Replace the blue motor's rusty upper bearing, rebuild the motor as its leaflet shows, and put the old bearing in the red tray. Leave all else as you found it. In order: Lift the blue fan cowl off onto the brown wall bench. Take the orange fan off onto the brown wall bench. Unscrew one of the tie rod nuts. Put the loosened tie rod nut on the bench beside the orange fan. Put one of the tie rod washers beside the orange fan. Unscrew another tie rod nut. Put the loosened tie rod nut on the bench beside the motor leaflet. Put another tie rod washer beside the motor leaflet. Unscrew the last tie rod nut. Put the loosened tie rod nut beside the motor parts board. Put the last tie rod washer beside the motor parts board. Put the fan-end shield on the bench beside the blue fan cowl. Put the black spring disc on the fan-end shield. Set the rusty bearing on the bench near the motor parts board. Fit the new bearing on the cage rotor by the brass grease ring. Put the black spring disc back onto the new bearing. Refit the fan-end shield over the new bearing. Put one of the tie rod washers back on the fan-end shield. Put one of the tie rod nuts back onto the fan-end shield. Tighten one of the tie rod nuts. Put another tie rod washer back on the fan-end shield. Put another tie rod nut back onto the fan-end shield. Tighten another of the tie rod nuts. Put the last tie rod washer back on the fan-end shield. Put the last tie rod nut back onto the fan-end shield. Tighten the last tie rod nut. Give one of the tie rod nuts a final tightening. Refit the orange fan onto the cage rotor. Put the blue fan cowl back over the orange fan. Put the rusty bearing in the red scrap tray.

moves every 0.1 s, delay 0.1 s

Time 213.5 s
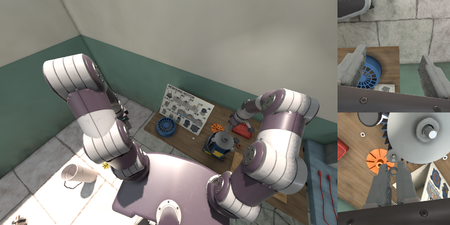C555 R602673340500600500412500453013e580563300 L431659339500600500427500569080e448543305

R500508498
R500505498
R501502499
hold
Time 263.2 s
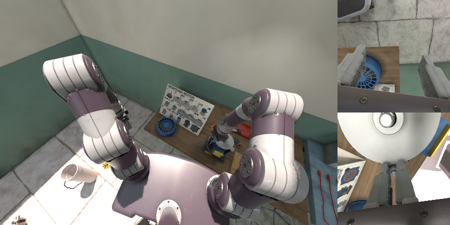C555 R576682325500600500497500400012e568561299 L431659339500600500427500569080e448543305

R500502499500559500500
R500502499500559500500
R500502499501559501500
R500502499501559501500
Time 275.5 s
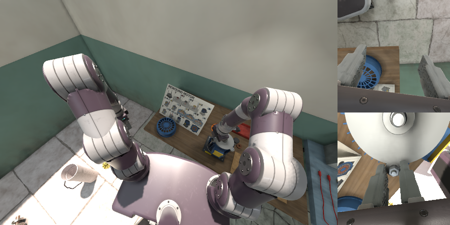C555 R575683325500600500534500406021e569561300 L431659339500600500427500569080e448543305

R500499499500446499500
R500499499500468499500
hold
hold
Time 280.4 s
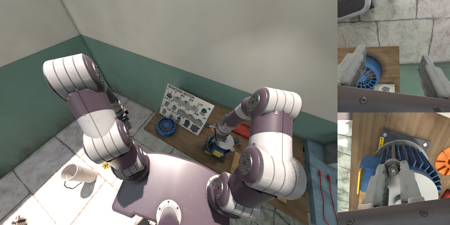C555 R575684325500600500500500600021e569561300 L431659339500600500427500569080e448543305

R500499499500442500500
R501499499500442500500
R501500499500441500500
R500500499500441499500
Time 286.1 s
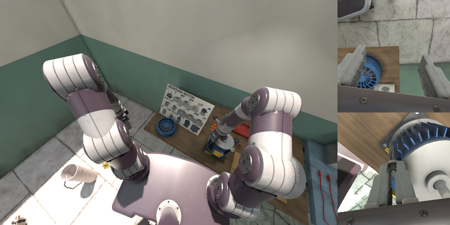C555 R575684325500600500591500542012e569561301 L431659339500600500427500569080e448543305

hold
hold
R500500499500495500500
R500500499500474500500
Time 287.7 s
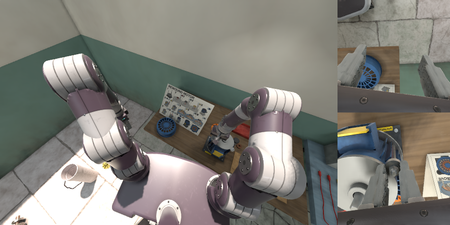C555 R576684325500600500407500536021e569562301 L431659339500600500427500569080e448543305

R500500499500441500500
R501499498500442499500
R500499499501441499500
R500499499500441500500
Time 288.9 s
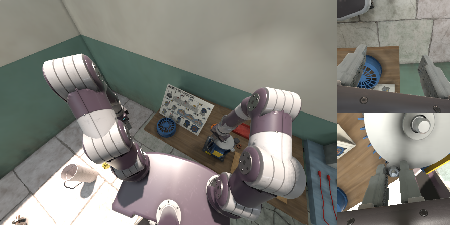C555 R576684325500600500563500422021e569562301 L431659339500600500427500569080e448543305

R501499499500489500500
hold
R500500499
hold
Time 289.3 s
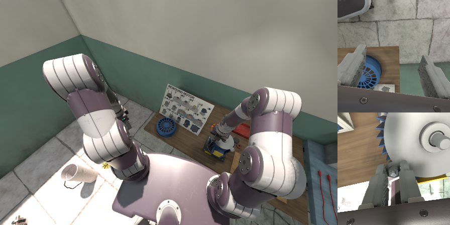C555 R576684325500600500582500443021e569562301 L431659339500600500427500569080e448543305

R500499499500500500479
hold
hold
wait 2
R500499499500515500500
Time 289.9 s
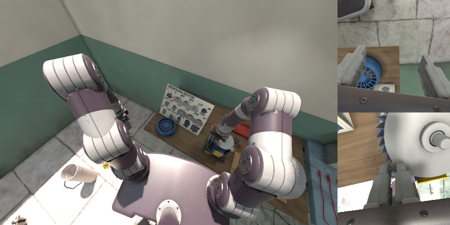C555 R576684325500600500582500443012e569562301 L431659339500600500427500569080e448543305

R500499499500537500500
R500499499500551500500
R500499499501556500500
R500499499501557500500
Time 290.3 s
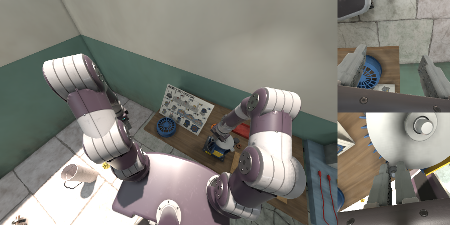C555 R575684325500600500549500413012e569562301 L431659339500600500427500569080e448543305

R500499499501556500500
R500499499501556500500
R500499499500557501500
R500499499500556501500
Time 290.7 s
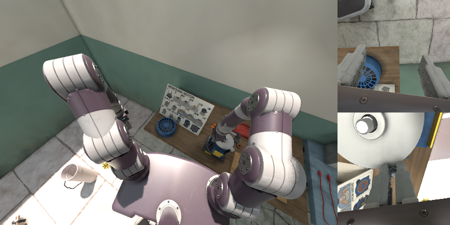C555 R576684325500600500467500405012e569562301 L431659339500600500427500569080e448543305

R500499499501556501500
R500499499501556500500
R500499499500557500500
R501499500500557501500
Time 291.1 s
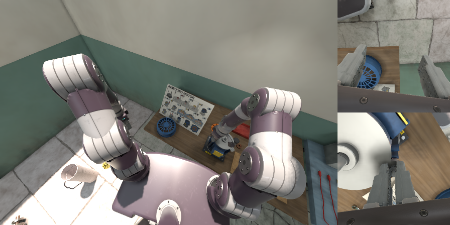C555 R576684324500600500408500461012e569562301 L431659339500600500427500569080e448543305

R501499500501556501500
R501499500501556500500
R501499500501556500500
R501499500501556501500
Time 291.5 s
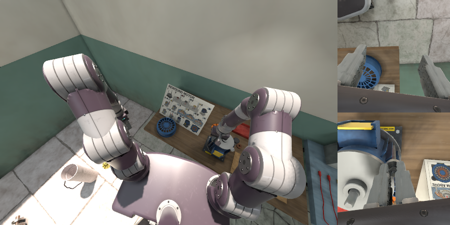C555 R576684325500600500409500542012e569562301 L431659339500600500427500569080e448543305

R501499499501556501500
R501499499500549500500
R501499499500536500500
R501499499500528500500
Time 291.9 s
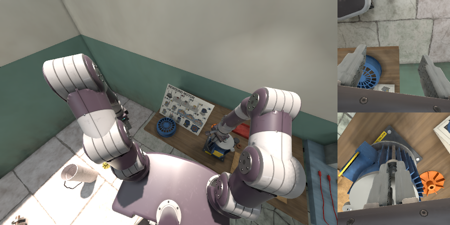C555 R576684324500600500467500594012e569562301 L431659339500600500427500569080e448543305

R501498499501526500500
R501498499501525500500
R501498499500525500500
R501498499500525500500
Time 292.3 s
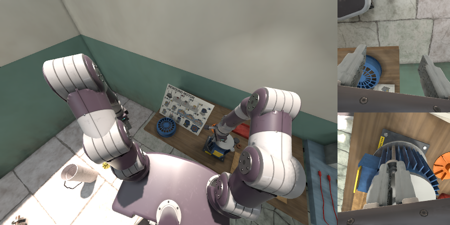C555 R575684324500600500506500600012e569562301 L431659339500600500427500569080e448543305

R501498499500525500500
R501498499501526500500
R501498499501526500500
R501498499501526500500
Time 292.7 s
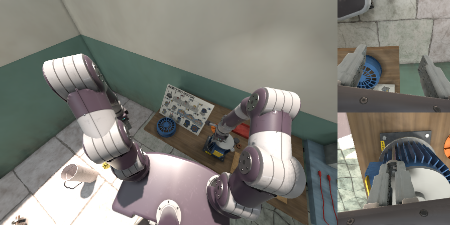C555 R575684325500600500543500590012e569562301 L431659339500600500427500569080e448543305

R501498499500526500500
R501498499500526500500
R501498499501526500500
R501498499501522500500
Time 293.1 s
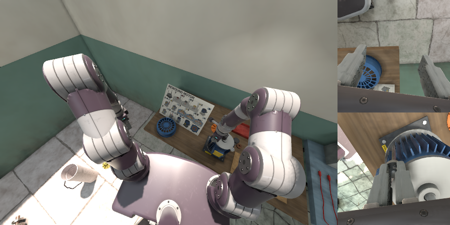C555 R575684325500600500573500568012e569562301 L431659339500600500427500569080e448543305

R500499499500495500500
hold
hold
hold
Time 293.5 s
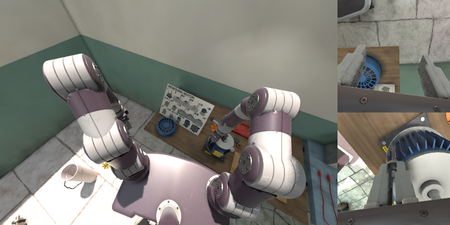C555 R575684325500600500577500564012e569562301 L431659339500600500427500569080e448543305

hold
R501499499500499500514
R501499499500499500510
hold
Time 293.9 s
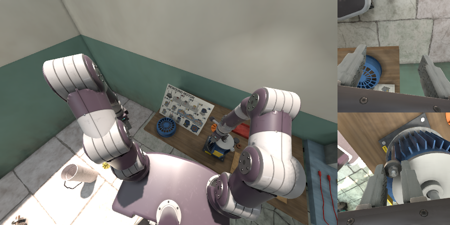C555 R576684325500600500576500564024e569562301 L431659339500600500427500569080e448543305

R500500498
R500498498
R500490498
R501481499
R504475499500498500500
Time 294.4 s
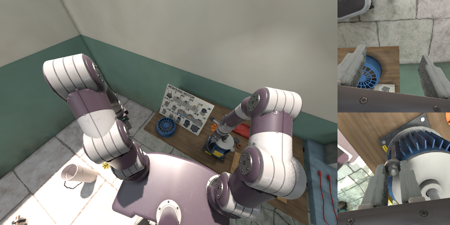C555 R575683325500600500576500565022e568561300 L431659339500600500427500569080e448543305

R509473498500496500505
R521476496500494500500
R535483496499492500500
R548495495499490500497
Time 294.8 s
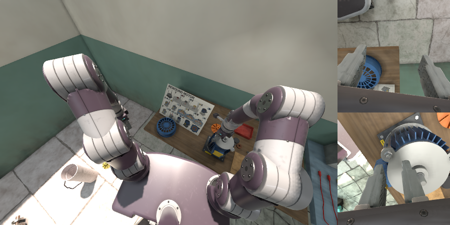C555 R580672324500600501573500569027e569554293 L431659339500600500427500569080e448543305

R556506494500488500500
R559515493500486499500
R558520493500485499500
R557525493500484499500
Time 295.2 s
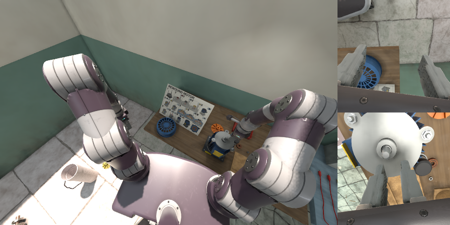C555 R602673323499600500560500580024e582557292 L431659339500600500427500569080e448543305

R555529493500484498500
R553532493500484498500
R551534493500483499500
R549537493500484499500
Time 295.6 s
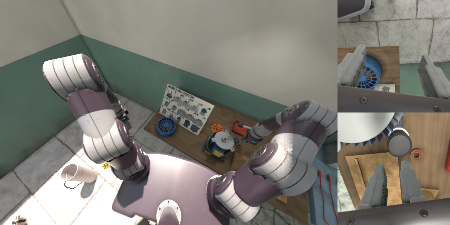C555 R625685321499600500540500592024e598570294 L431659339500600500427500569080e448543305

R547539494500485498500
R544543494500485498500
R539545495500486498500
R531547496501488498500
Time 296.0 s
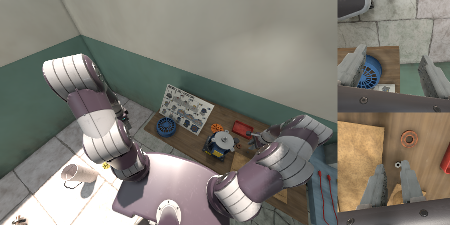C555 R645702319499600499517501598024e612589294 L431659339500600500427500569080e448543305

R522544496501491499500
R512536497500494499500
R504527499500496498500
R500514500
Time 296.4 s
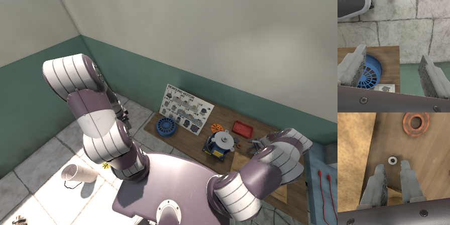C555 R654720318498600499504501600024e618610293 L431659339500600500427500569080e447543305

hold
hold
hold
hold
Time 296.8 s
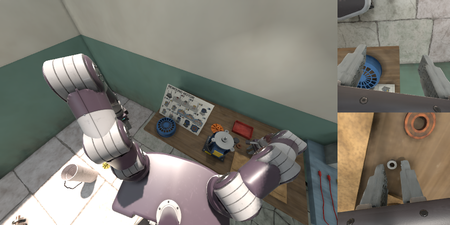C555 R655724318500600499502501600024e618613293 L431659339500600500427500569080e448543305

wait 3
R499503499
R498507498
R498508498
R499506498
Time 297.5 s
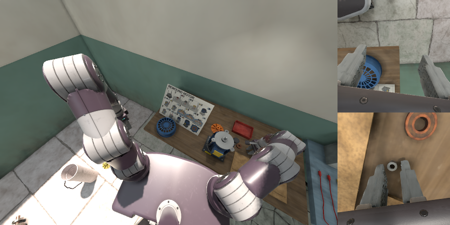C555 R655726318500600499502501600024e618615293 L431659339500600500427500569080e448543305

R499504499
R499504499
hold
hold
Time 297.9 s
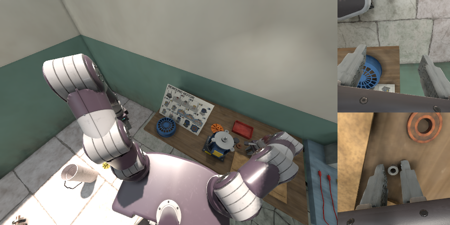C555 R655728317500600499502501600024e618617293 L431659339500600500427500569080e448543305

R499498500501500500500
R499499499501500500484
hold
hold
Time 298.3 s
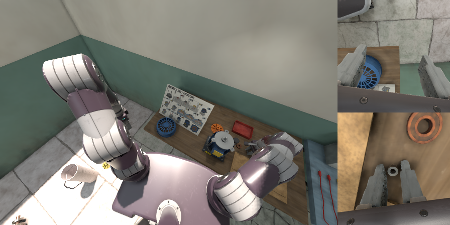C555 R655728317500600500502500600014e618617293 L431659339500600500427500569080e448543305

hold
hold
hold
hold
R499491500
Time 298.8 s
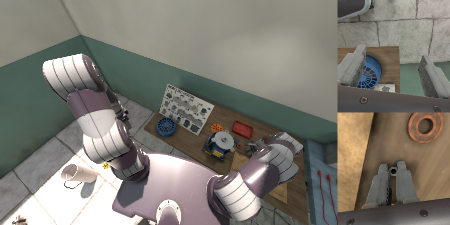C555 R655728317500600500502500600013e618617293 L431659339500600500427500569080e448543305

R497481499
R491470498
R483461497
R472453496
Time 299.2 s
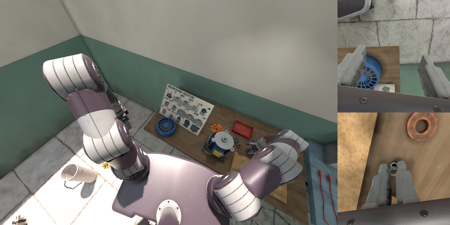C555 R653722317501600501502499600013e617609293 L431659339500600500427500569080e448543305

R463450495
R456450493
R453452493
R451454492
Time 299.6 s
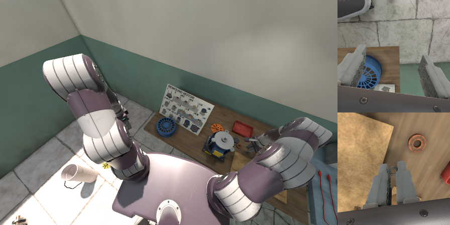C555 R639701315502600501502499600013e609585292 L431659339500600500427500569080e448543305

R449456492
R448458492
R450462492
R455469492
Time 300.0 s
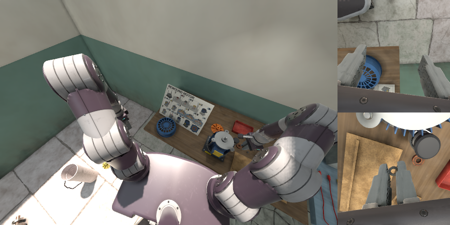C555 R618683312502600501502499600013e594564289 L431659339500600500427500569080e448543305

R463477494
R476487496
R487497497
R494504499
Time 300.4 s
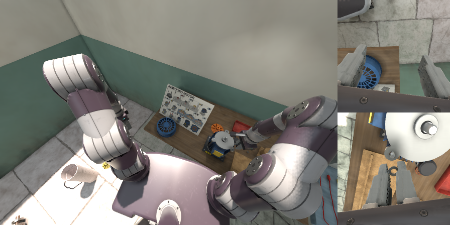C555 R603673309501600500502500600013e582554285 L431659339500600500427500569080e448543305

R498508499
R500508499
R500506499
hold
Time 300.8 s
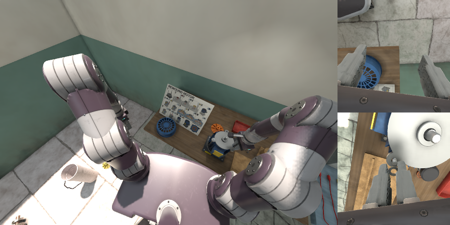C555 R601676309500600500502500600013e582555286 L431659339500600500427500569080e448543305

hold
hold
R500505499
R500511499
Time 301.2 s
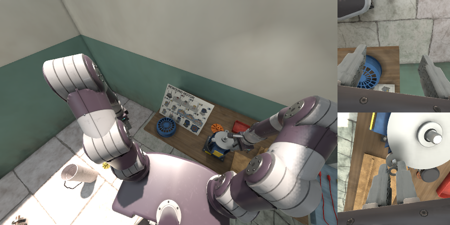C555 R601676309500600500502500600013e583556286 L431659339500600500427500569080e448543305

R500512500
R500509500
R500507499
R500505499
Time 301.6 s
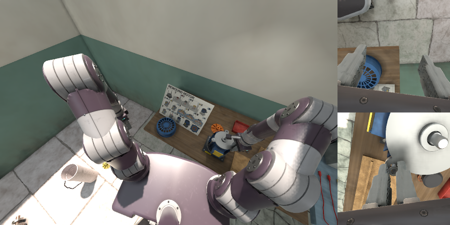C555 R601681309500600500502500600013e585559289 L431659339500600500427500569080e448543305

hold
hold
hold
R500501499
R500503499
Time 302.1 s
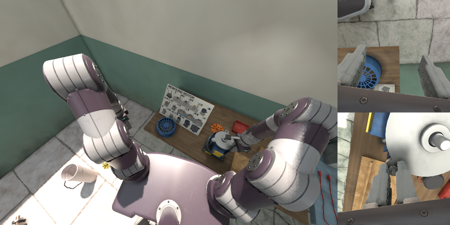C555 R601682309500600500502500600013e585560290 L431659339500600500427500569080e448543305

R500505499
R499504499
R499502499
R500500499500500500515
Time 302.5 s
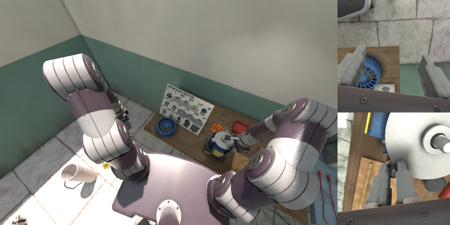C555 R601684309500600500502500600013e586562290 L431659339500600500427500569080e448543305

R500500499500500500506
R500499499
hold
R500498499
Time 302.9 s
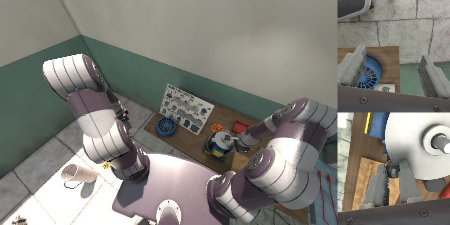C555 R601684309500600500502500600019e586562291 L431659339500600500427500569080e448543305

R500491499
R501483499
R505482499500498500500
R511486500500496500506
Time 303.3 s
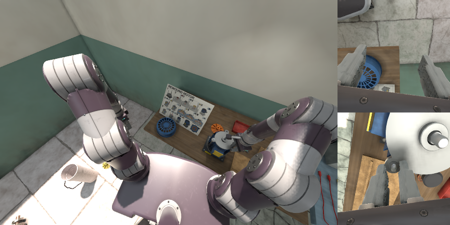C555 R602680309501600500502500600019e585559289 L431659339500600500427500569080e448543305

R523494502500492501500
R535503505500488500500
R544514506499483500500
R551521506500478500500
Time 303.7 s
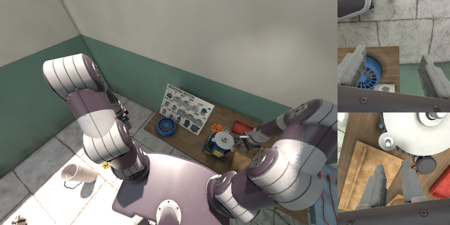C555 R613679311500600500487500599025e589559287 L431659339500600500427500569080e448543305

R552527506500475499500
R550531506500474498500
R546535505500473499500
R543539505500473499500
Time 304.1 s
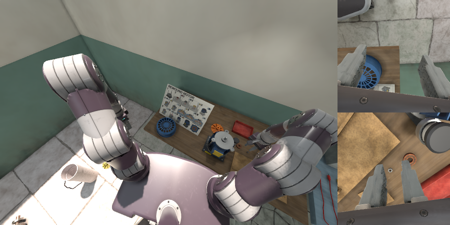C555 R634691314499600500453500588025e603573291 L431659339500600500427500569080e448543305

R540543504501474498500
R536546504501475498500
R526546503501479499500
R518544501500483499500
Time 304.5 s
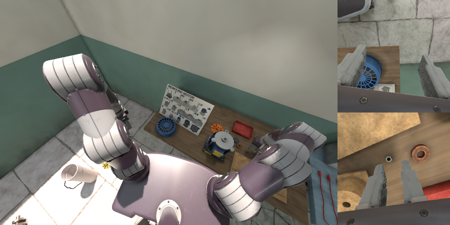C555 R651710317499600500423499564025e615595292 L431659339500600500427500569080e448543305

R509536501500489498500
R503526500501494498500
R500514500501497498500
hold
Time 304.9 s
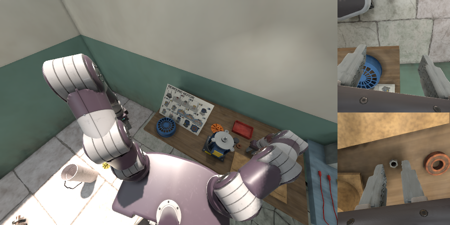C555 R654724317499600500415499553025e618612293 L431659339500600500427500569080e448543305

hold
hold
R499504500
R499510500
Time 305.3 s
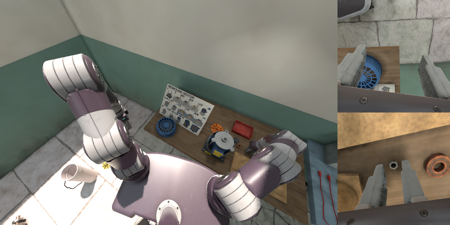C555 R655724317500600500415500552025e618613293 L431659339500600500427500569080e448543305

R499511499
R499509499
hold
R499501499500500500474
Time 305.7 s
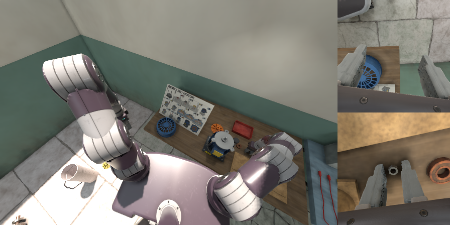C555 R654729317500600500415500552025e618618293 L431659339500600500427500569080e448543305

hold
hold
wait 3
R500497500
R499491500500498500500
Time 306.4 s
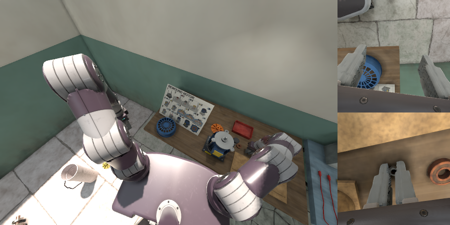C555 R654729317500600500415500552012e618618293 L431659339500600500427500569080e448543305

R498483499500494500500
R492473498500484500500
R486465497500473500500
R479459497500462500500
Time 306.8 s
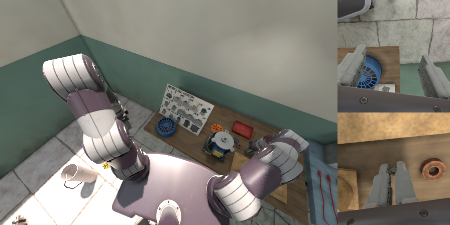C555 R652721317501600500407501537012e617611293 L431659339500600500427500569080e448543305

R472458496499455501500
R469461495499452501500
R469464495499450501500
R470467495499450501500
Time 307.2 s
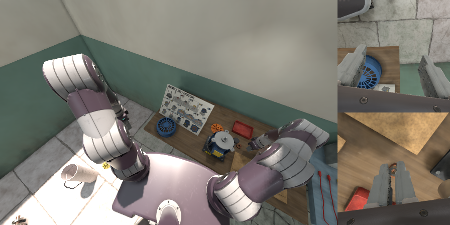C555 R641704315501600501404501472012e612590293 L431659339500600500427500569080e448543305

R469469495499450501500
R468470495499450501500
R467470495499449500500
R466470494499449501500
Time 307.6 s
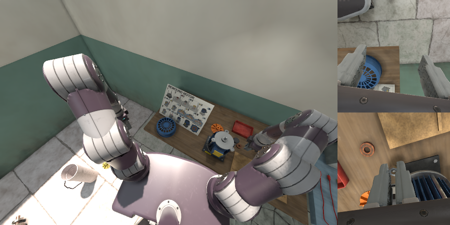C555 R628691313501600500448501415012e603575291 L431659339500600500427500569080e448543305

R464470494499450501500
R462470494500451501500
R461471494500454501500
R463476494499462501500
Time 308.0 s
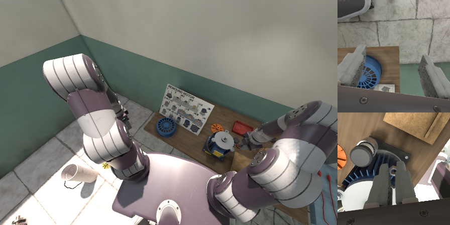C555 R613679311501600500518500402012e591562288 L431659339500600500427500569080e448543305

R469482495499471501500
R479492496500482501500
R488500498500490501500
R495506499
